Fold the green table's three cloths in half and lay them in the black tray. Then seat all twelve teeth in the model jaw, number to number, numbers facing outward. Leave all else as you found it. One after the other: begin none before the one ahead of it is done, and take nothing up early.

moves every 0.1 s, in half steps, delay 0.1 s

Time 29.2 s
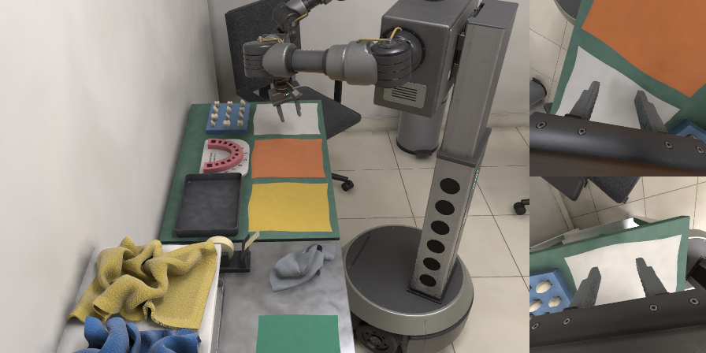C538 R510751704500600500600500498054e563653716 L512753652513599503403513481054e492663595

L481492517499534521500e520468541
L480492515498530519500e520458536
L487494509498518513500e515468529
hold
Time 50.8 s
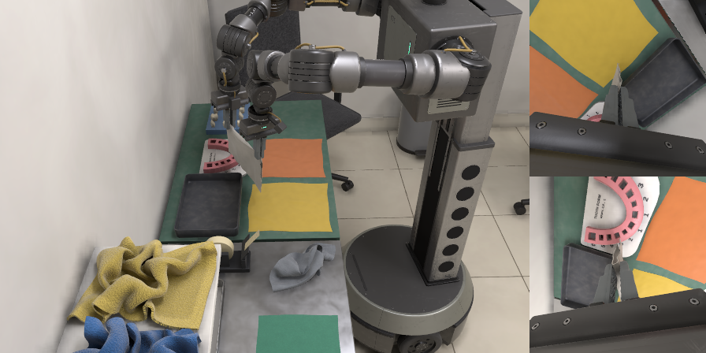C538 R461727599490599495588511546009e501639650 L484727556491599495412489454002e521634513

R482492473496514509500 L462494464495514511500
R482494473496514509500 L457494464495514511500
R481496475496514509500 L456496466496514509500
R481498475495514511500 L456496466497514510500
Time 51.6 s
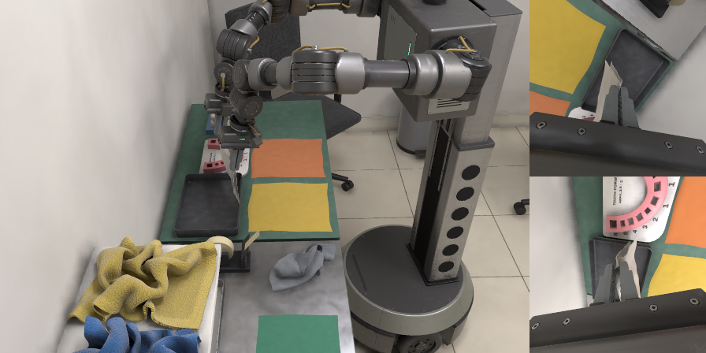C538 R452725588475596493593526525009e502642642 L465725541475596493407474475002e522633507

R467500471498518514500 L439502466498518514500
R465502472498518514500 L436500467498518514500
R465502472498516514500 L435500469498516514500
R465502476498516514500 L438500472498516514500
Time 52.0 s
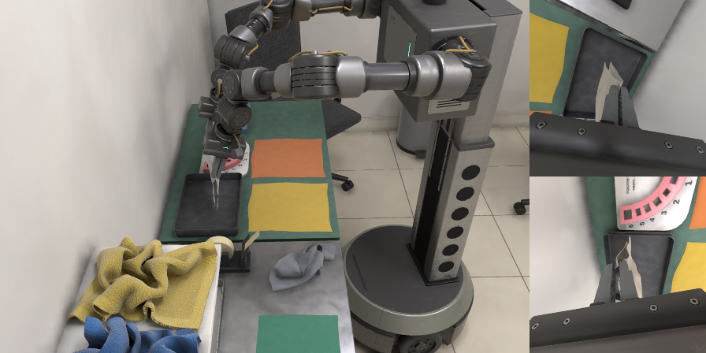C538 R445726582464593495593536512008e503644633 L451726534465593495407464487002e522635506

R466500479500514513500 L442502477498514513500
R467502482501512512500 L445502480498512513500
R469502485500510509500 L452502484499510511500
R472502489500508509500 L460502490500508509500
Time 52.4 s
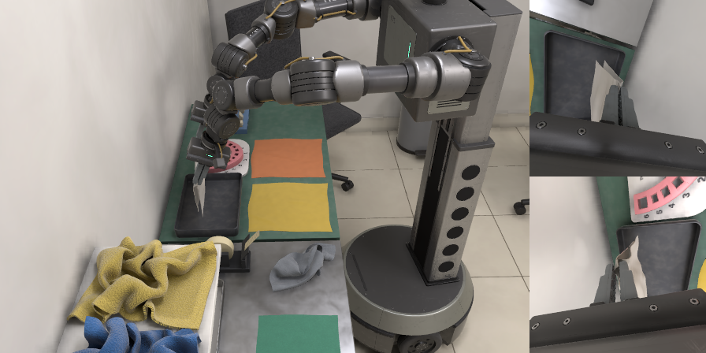C538 R438726578457590499590543504008e506648624 L440726529457590498410457496002e521639506

R474504494500506509500 L467504495500506509500
R478508496499504506500 L470506497501504507500
R479512499500504504500 L472510498500504504500
R479514497500502504500 L472514498500502504500
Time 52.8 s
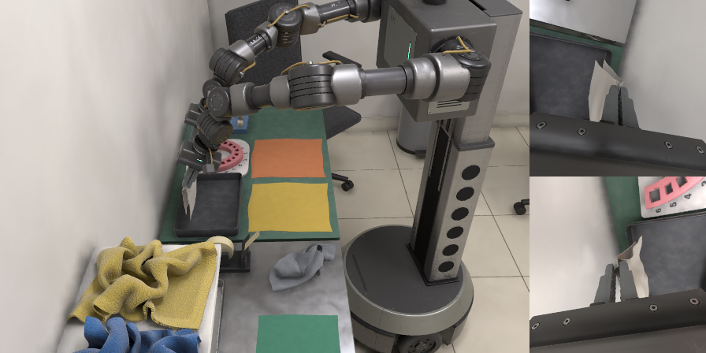C538 R433728577453588500588547500008e509652617 L433728528453588500412453500002e520643509

R481516498500502504500 L477518498499502506500e497534512
R482518500500502504500 L481520498
R487520498 L486518498501502503500
R494518499e518526471 L491518500
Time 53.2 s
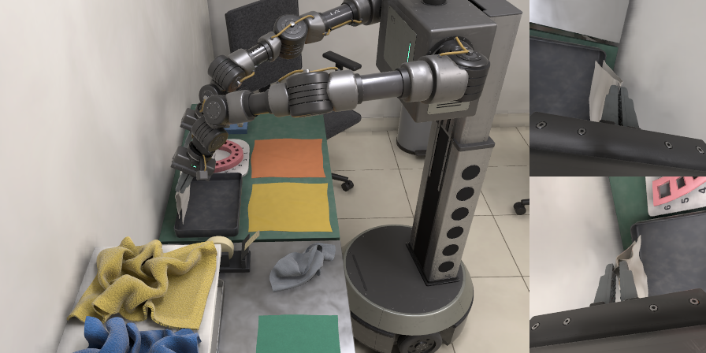C538 R429732577450587500587550499008e513659610 L428732528450587501413450501002e520649512

R498516499e511516487 L497518501
R500516500 L502518501499500502500
R502520501 L503518499
R504520500 L504520500
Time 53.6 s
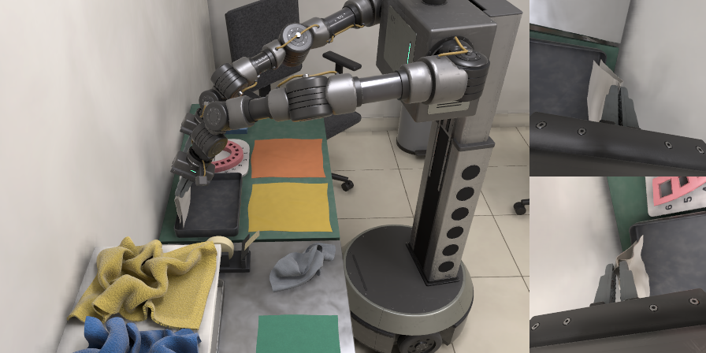C538 R429736577450587501587550499008e515662607 L428736528450586501414450501002e520652512

R507522499 L506522501
R509522500e496508509 L509522500
R513524502e488504521 L513520500
R517520501e480498537 L517518501
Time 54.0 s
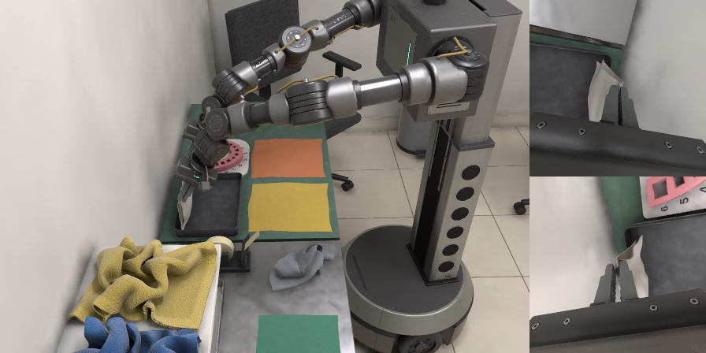C538 R431741576450587501587550499008e514664609 L430740528450586501414450501002e520655511

R524518500 L522520500
R529520500 L528522498
R533524500 L533524500
R538528498499500502500 L538528498
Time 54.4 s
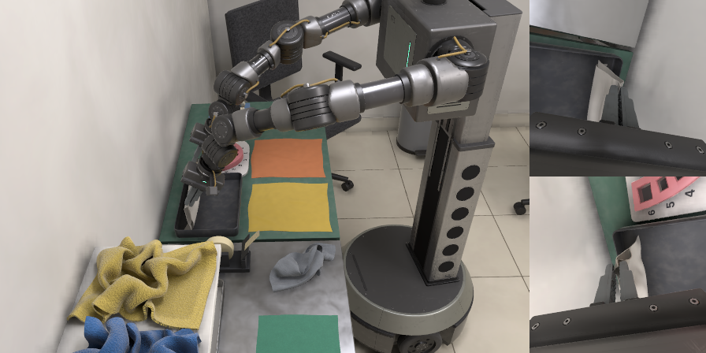C538 R436745576450587501587550499008e509663619 L436745528450586501414450501002e521655506

R543532498 L543532498
R545534499501500503500 L545534499501500503500e514516458
R544536501501500503500 L544536501500500504500e516524457
R540536499500500504500 L541534497500500504500e516524461
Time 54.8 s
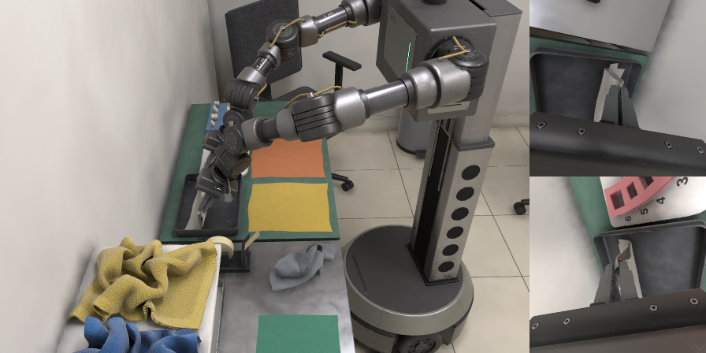C538 R445752576448585501585552499008e507666625 L445752528448585501415448501002e524658498

R538536498 L537534498500500504500
R536534499500500504500 L534534499500500504500
R530534501500500504500 L531534499500500504500
R529532500499500506500 L529534499499500506500
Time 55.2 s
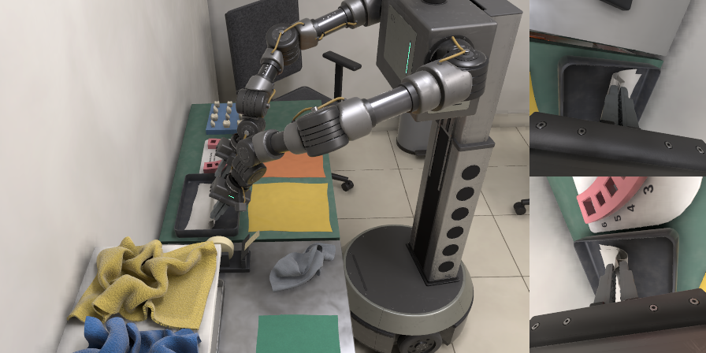C538 R453760576445584501584555499008e508671627 L452760527445584501416445501002e526663492

R525530499 L524530500499500506500
R522526500500500504500 L522526500500500504500
R518522500 L516522499
R513518500 L513520500
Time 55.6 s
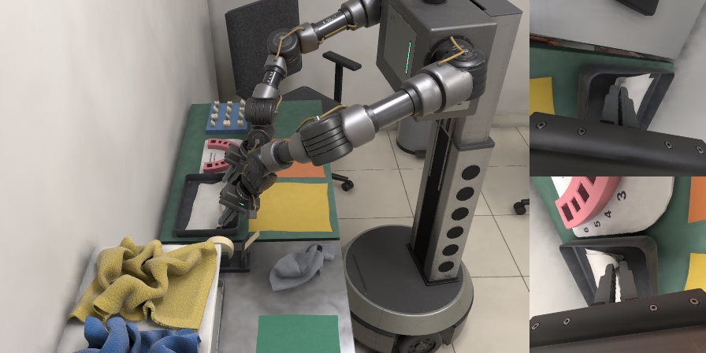C538 R458765576443582500582557499008e509675628 L457765527443582501418443501002e528667490

R511514501 L512516499
R509510500 L509510500
R504506500 L504504500
L502502501
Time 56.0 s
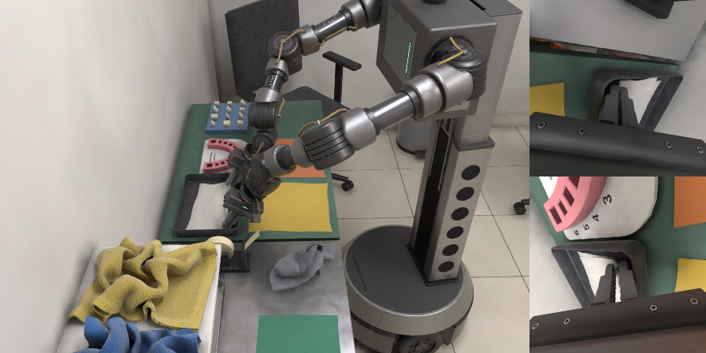C538 R459768576442582500582558499008e509677628 L459768527443582500418443501002e528668490

R502502501
hold
hold
L500498500
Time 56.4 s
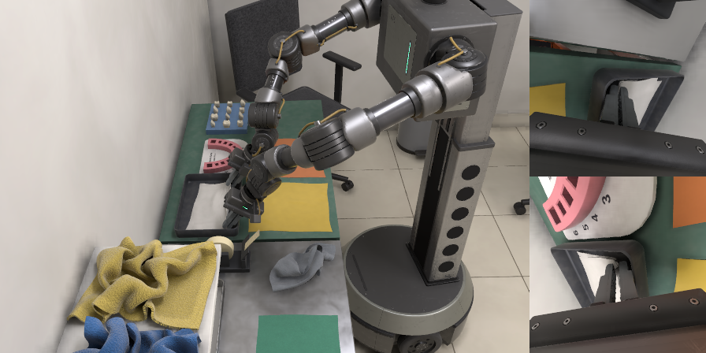C538 R459768576443582500582557499008e509677628 L459768527443582501418443501002e528669490

hold
L501498498
L501498498
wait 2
R497498501 L496498500
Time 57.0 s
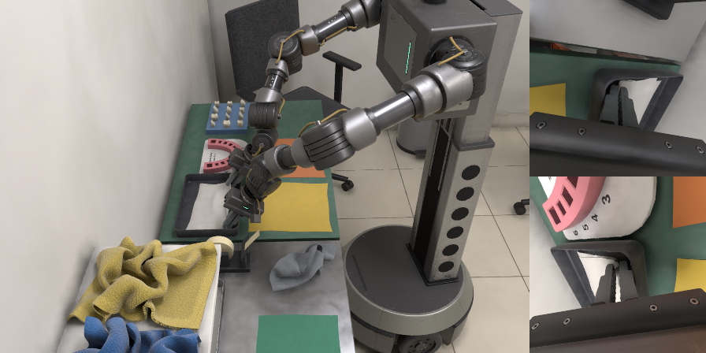C538 R459768576443582500582557499008e509677628 L459768527443582501418443501002e528668490

R493496501502500501514 L494496499500500500520
R491494500 L493494501
R493494501 L494494499
R496494500 L496494500
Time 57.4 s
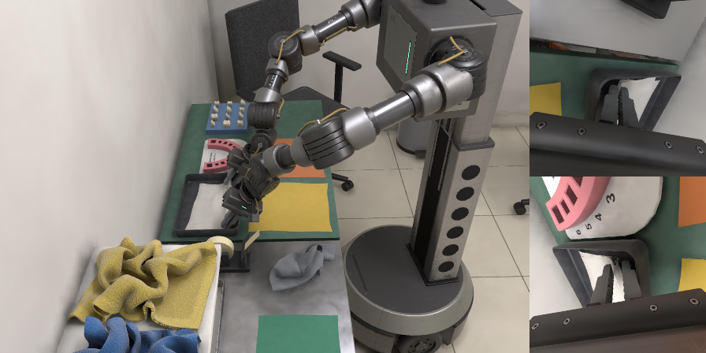C538 R458767576442582501582558499021e509676627 L457767527443582501418443501018e528668490

hold
R500494500 L502496501
R502492501 L504492500
R506486501 L507486499
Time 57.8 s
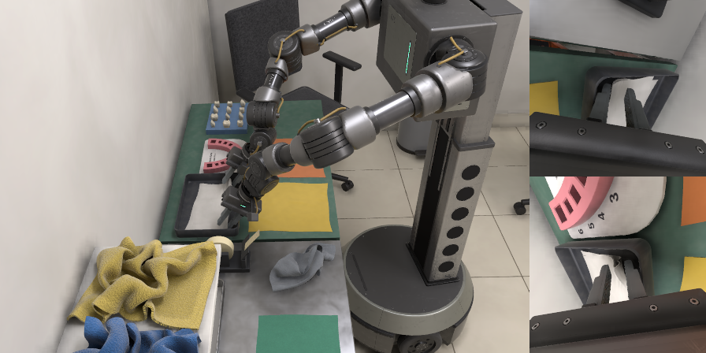C538 R458766576442582501582558499022e509676628 L457766527443582501418443501022e528667490

R512480499 L512482499
R516472499 L515472501
R521466499500500500503 L518464500500500500503
R518456500 L518454500500500500503
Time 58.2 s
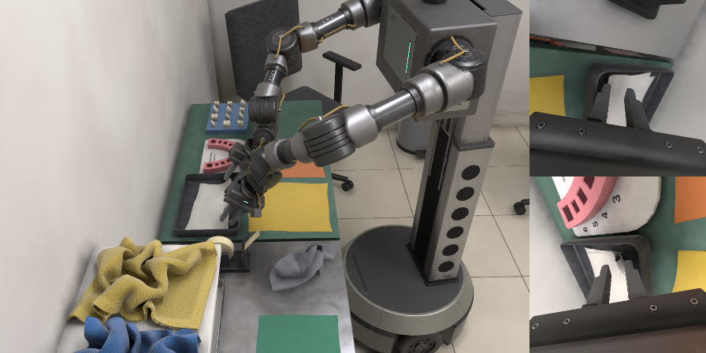C538 R461760576442582501582558499022e507673629 L460760527443582501418443501023e529663486

R518450504501500498506 L521450503501500498505
R528454520501502489500 L528454520500500491500
R539460539500502482504 L537462538500500482504
R543468549499500479500e482466551 L542468551500500478500
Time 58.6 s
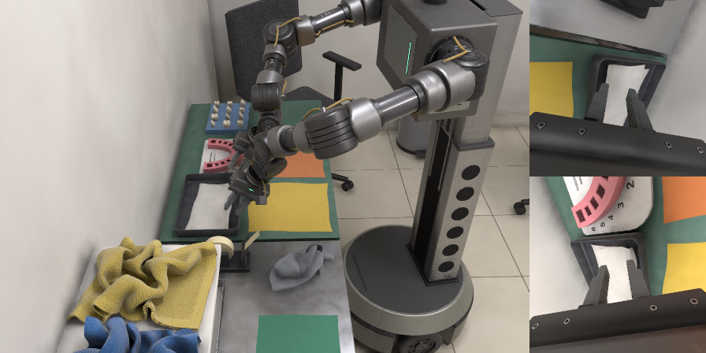C538 R467751580448585501585552499032e504667635 L466751531448585501415448501032e528655486

R539474548499500479500e484454543 L541472548499500479500
R527484531501500485500e491466524 L527484531498500486500
Re497486507 L511496510
hold
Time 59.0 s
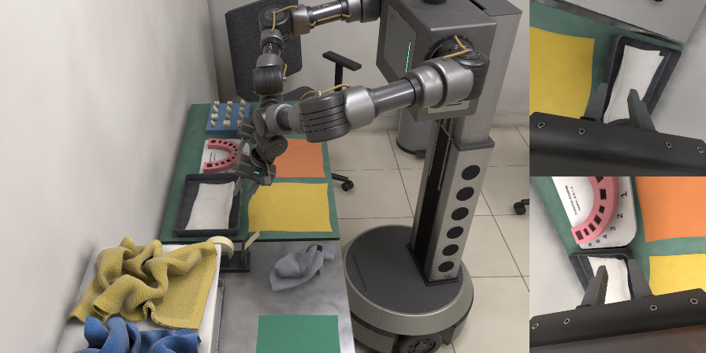C538 R472747587456590501590544499032e502660641 L472747538457590500410457501032e526651491

hold
hold
hold
L501500503
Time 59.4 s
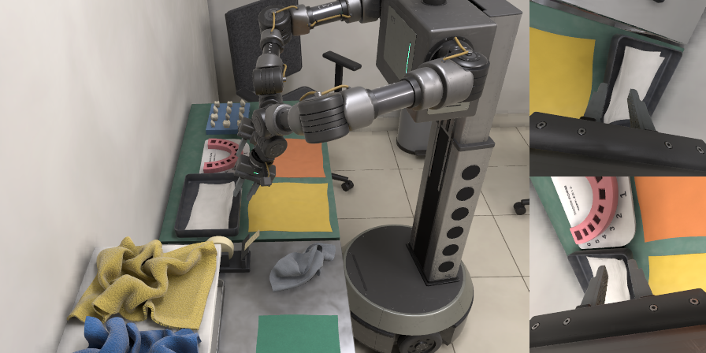C538 R472747587456590501590544499032e502660641 L472747537457590500410457501032e526651491

L501500503
hold
hold
hold
R506502510499500497500 L475508492500500500492
